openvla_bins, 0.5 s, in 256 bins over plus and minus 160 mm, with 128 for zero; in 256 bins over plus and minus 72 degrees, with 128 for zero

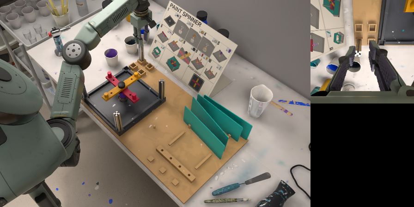R -59 -296 1482, 1 61 79, -73 55 -41, 30. Camera 1195, -1 -61 -80

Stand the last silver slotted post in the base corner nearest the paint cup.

121 122 151 128 128 128 65
